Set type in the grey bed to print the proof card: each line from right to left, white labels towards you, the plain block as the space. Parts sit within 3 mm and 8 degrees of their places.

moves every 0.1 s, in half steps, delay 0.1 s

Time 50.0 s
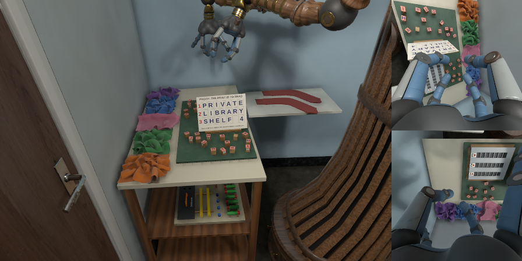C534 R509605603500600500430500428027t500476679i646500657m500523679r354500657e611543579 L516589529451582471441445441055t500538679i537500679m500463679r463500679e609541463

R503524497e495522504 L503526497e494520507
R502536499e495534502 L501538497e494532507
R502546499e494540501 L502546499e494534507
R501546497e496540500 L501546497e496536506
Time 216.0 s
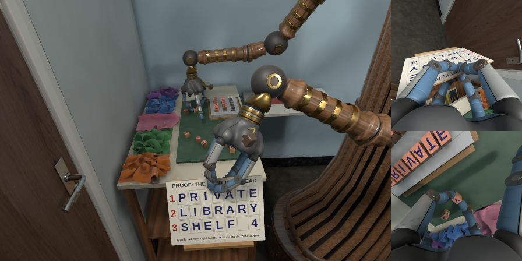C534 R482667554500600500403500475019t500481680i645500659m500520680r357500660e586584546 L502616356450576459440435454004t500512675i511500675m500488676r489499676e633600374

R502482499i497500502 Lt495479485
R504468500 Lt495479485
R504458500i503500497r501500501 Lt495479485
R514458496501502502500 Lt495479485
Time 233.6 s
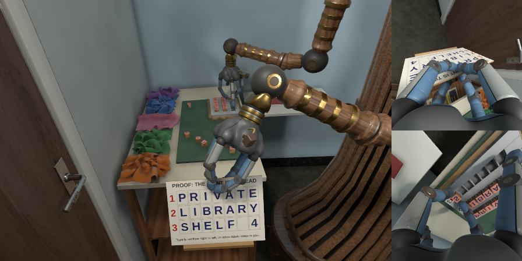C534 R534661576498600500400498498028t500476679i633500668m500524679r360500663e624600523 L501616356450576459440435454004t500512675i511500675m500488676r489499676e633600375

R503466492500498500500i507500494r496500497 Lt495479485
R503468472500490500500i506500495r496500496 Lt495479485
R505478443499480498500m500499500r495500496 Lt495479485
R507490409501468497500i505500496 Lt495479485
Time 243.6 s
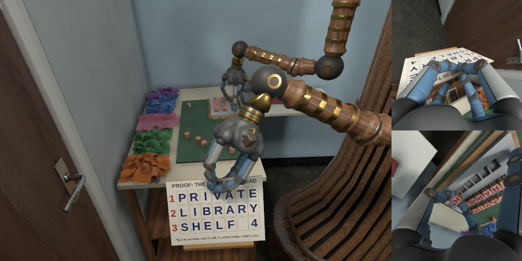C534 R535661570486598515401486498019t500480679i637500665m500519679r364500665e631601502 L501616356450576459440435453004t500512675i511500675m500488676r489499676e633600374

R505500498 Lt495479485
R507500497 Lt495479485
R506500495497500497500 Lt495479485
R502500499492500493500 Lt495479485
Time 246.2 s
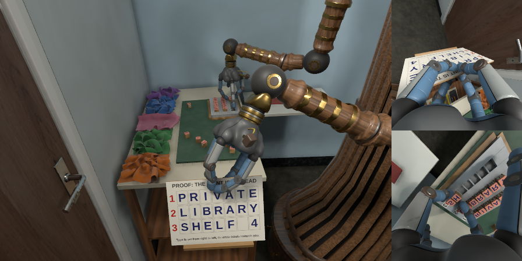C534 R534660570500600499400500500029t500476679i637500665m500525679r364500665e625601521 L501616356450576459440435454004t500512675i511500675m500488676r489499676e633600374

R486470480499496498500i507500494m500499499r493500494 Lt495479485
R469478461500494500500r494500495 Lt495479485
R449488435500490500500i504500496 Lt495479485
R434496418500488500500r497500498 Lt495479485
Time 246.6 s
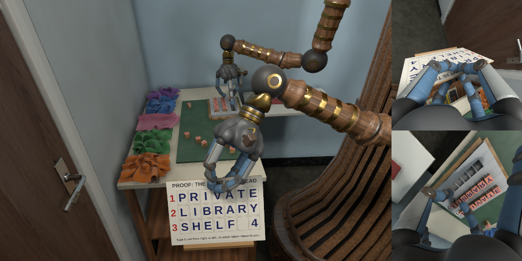C534 R529655564500600499400500496028t500476679i644500659m500524679r356500659e623600523 L502616356450576459440435454004t500512675i511500675m500488676r489499676e633600374

R429498411500486500500e465490540 Lt495479485
R428498410501486502500i501500499e458488543 Lt495479485
R429498411499486503500 Lt495479485
R428500410498486501500 Lt495479485
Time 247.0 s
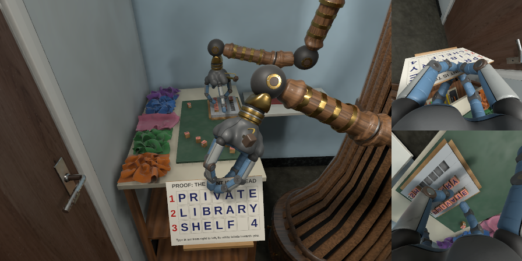C534 R513655545501600500401501486028t500476679i645500658m500524679r354500658e616598530 L501616356450576459440435454004t500512675i511500675m500488676r489499676e633600374

R426498410498486501500 Lt495479485
R426498410499486503500 Lt495479485
R426498410497486503500 Lt495479485
R428500410497486503500 Lt495479485
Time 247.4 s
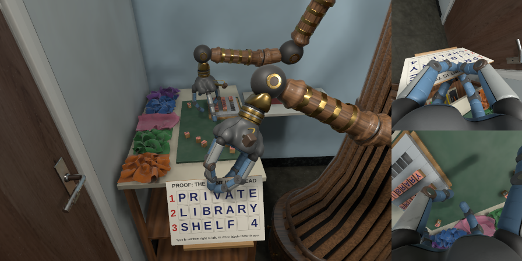C534 R497655525502600501403502475028t500476679i645500658m500524679r354500658e601593537 L501616356450576459440435454004t500512675i511500675m500488676r489499676e633600374

R428504410499486503500 Lt495479485
R429512411499486503500 Lt495479485
R428516414497486503500e410452481 Lt495479485
R437518423497488503500e419454475 Lt495479485
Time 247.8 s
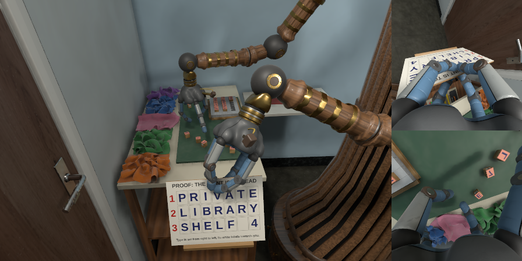C534 R481657506502600501406502465028t500476679i645500658m500524679r354500658e582585536 L501616356450576459440435454004t500512675i511500675m500488676r489499676e633600374

R456514447499492503500 Lt495479485
R478510471 Lt495479485
R491504489497498503500 Lt495479485
R498500496 Lt495479485
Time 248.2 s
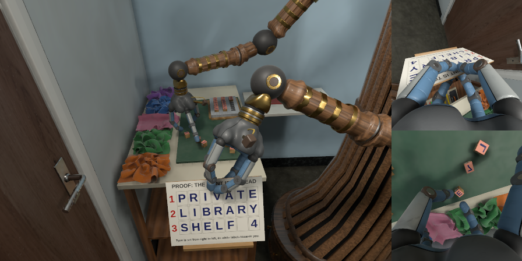C534 R472660495501600501408501461028t500476679i645500658m500524679r354500658e569578531 L501616356450576459440435453004t500512675i511500675m500488676r489499676e633600374

R501498502 Lt495479485
Lt495479485
Lt495479485
Lt495479485
R504502498 Lt495479485
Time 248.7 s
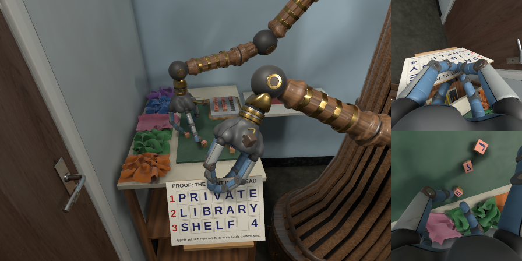C534 R471660495500600500408500460028t500476679i645500658m500524679r354500658e569578531 L501616356450576459440435453004t500512675i511500675m500488676r489499676e633600374

R506512495 Lt495479485
R507520492 Lt495479485
R506522495 Lt495479485
R505520498 Lt495479485
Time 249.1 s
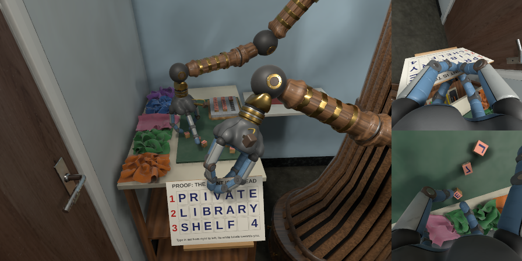C534 R472663494500600500408500460028t500476679i645500658m500524679r354500658e569578530 L502616356450576459440435453004t500512675i511500675m500488676r489499676e633600374

R504516498 Lt495479485
R502510499 Lt495479485
Lt495479485
Lt495479485
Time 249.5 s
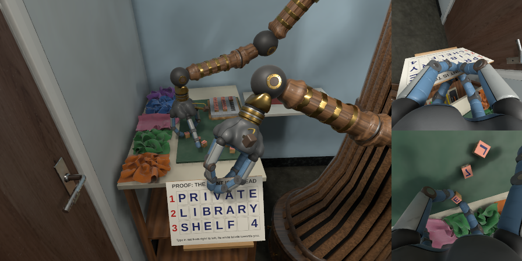C534 R472667493500600500408500460028t500476679i645500658m500524679r354500658e569578529 L501616356450576459440435453004t500512675i511500675m500488676r489499676e633600374

Lt495479485
Lt495479485
Rt500504500m500497500 Lt495479485
Rt500505500m500496500 Lt495479485
Rt500505500m500496500 Lt495479485
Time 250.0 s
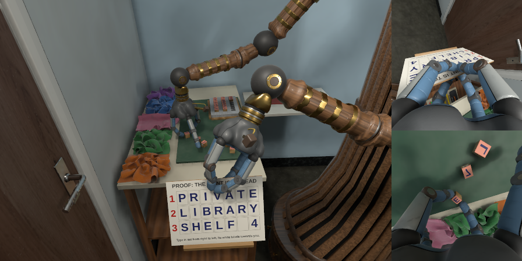C534 R472667493500600500408500460025t500478679i645500658m500523679r354500658e569578529 L501616356450576459440435453004t500512675i511500675m500488676r489499676e633600374

Rt500505500m500495500 Lt495479485
Rt500505500m500495500 Lt495479485
Rt500502498i499500502m500497498r501500501 Lt495479485
R503496501i496500504r503500502 Lt495479485
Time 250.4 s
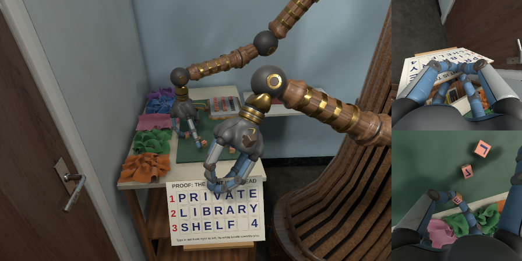C534 R472667493500600500408500460018t500482680i645500658m500520680r354500658e569578529 L501616356450576459440435453004t500512675i511500675m500488676r489499676e633600374

R503486501i495500505r504500503 Lt495479485
R503474501t500502499i494500505 Lt495479485
R503462501i497500502r505500504 Lt495479485
R507458506500502500500 Lt495479485
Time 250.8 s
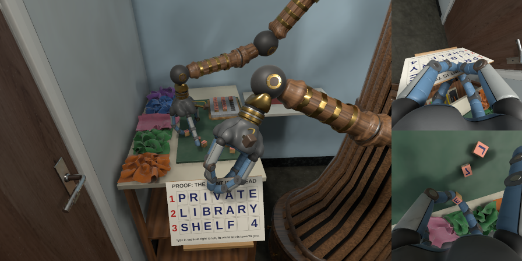C534 R472663493500600500408500460019t500481679i640500663m500520678r358500661e569578529 L501616356450576459440435453004t500512675i511500675m500488676r489499676e633600374

R517460519501504502500i498500501m500498499 Lt495479485
R534466537501506502500 Lt495479485
R556468560503508503500 Lt495479485
R572472577506512504500e581542529 Lt495479485
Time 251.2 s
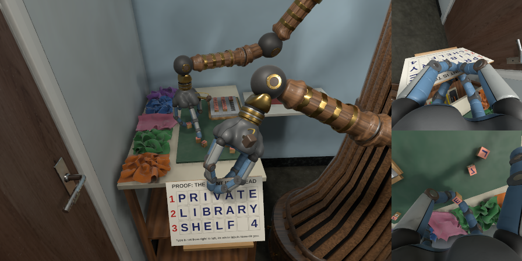C534 R477655499498600501407499464019t500482679i638500664m500520678r362500664e575582533 L501616356450576459439435453004t500512675i511500675m500488676r489499676e633600374

R578482585506514504500e590542519 Lt495479485
R578492585506514504500 Lt495479485
R577500584506514504500 Lt495479485
R577502584506514504500 Lt495479485
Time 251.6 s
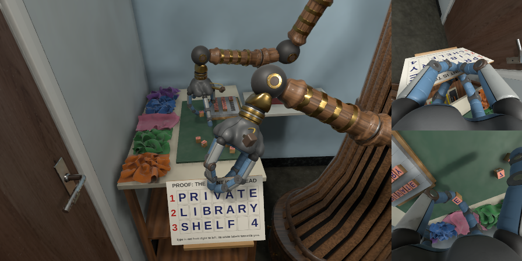C534 R494652518494600505404496473019t500482679i637500664m500520678r362500664e596592536 L502616356450576459440435453004t500512675i511500675m500488676r489499676e633600374

R577500584506514504500 Lt495479485
R577500584506514504500 Lt495479485
R577502584506514504500 Lt495479485m517538465
R577502584506514504500 Lt495479485
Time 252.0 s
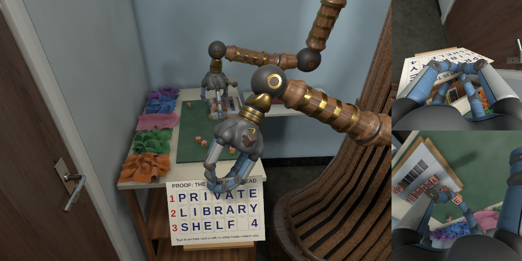C534 R512652538490599509402491484019t500482679i637500664m500520678r362500664e621600520 L502616356450576459440435453004t500512675i511500675m500488676r489499676e633600374

R577502584506514504500 Lt495479485
R577504584506512504500 Lt495479485
R575512583506512504500 Lt495479485
R566518573506512504500 Lt495479485
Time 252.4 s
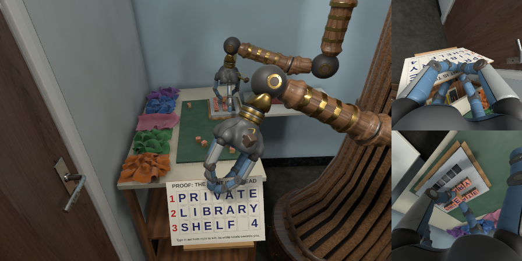C534 R526652554487598512401488492019t500482679i637500664m500520678r362500664e628601507 L502616356450576459440435453004t500512675i511500675m500488676r489499676e633600374

R547516551505510502500 Lt495479485
R528512529 Lt495479485
R513508514503502501500 Lt495479485
R507504506 Lt495479485
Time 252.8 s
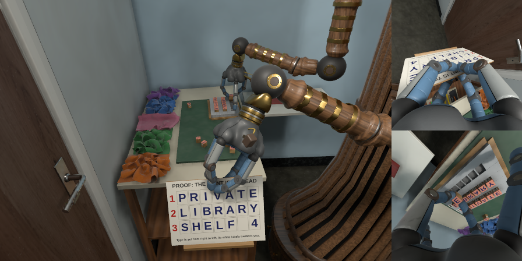C534 R535655564486598515401486497019t500482679i637500664m500520678r362500664e632601500 L502616356450576459440435453004t500512675i511500675m500488676r489499676e633600375

Lt495479485
Lt495479485
Lt495479485
Lt495479485
Lt495479485
Lt495479485
R503502501 Lt495479485
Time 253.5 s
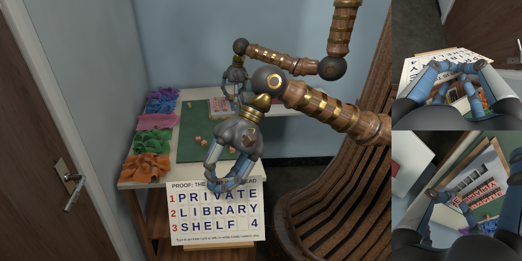C534 R535656564486598515401486498019t500482679i637500664m500520678r362500664e632601499 L501616356450576459440435453004t500512675i511500675m500488676r489499676e633600375

R504510500e496500495 Lt495479485
R504518500e495498494 Lt495479485
R503520501 Lt495479485
R502516499 Lt495479485
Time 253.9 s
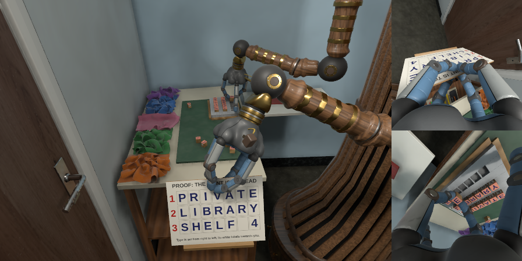C534 R535659564486598515401486498019t500482679i637500664m500520678r362500664e632601497 L501616356450576459440435453004t500512675i511500675m500488676r489499676e633600375

R503512501 Lt495479485
R503508501 Lt495479485
R502504499 Lt495479485
R503502497 Lt495479485
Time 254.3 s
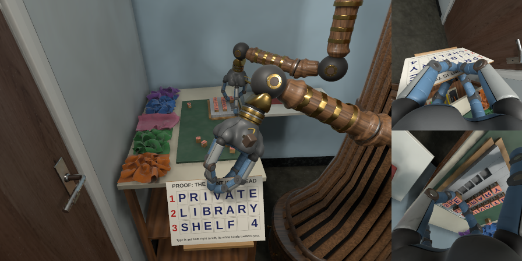C534 R535661564486598515401486498019t500482679i637500664m500520678r362500664e632601497 L501616356450576459440435453004t500512675i511500675m500488676r489499676e633600374

R506500495 Lt495479485
R506500495497500499500 Lt495479485
R504500498492500493500 Lt495479485
R498502505486500489500 Lt495479485
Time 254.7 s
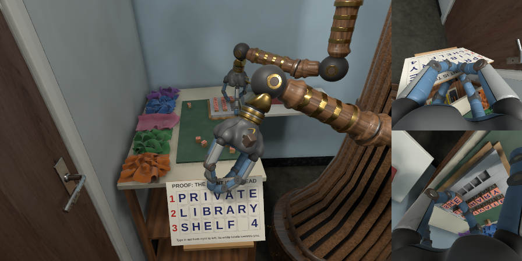C534 R536662563487598514401487498019t500482679i637500664m500521678r362500664e632600496 L502616356450576459440435453004t500512675i511500675m500488676r489499676e633600374

R492506512482500484500 Lt495479485
R493506514481500482500 Lt495479485
R498506510485500487500 Lt495479485
R500504504491500495500 Lt495479485
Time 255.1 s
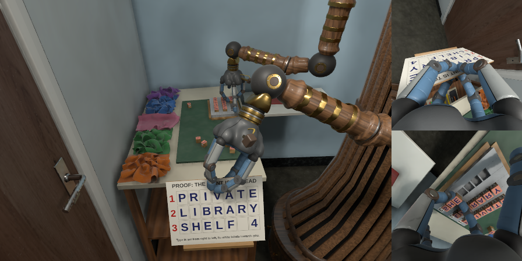C534 R535663565499600502400499499019t500482679i637500664m500521678r362500664e627601512 L501616356450576459439435454004t500512675i511500675m500488676r489499676e633600375

Lt495479485
Lt495479485
Lt495479485
Lt495479485
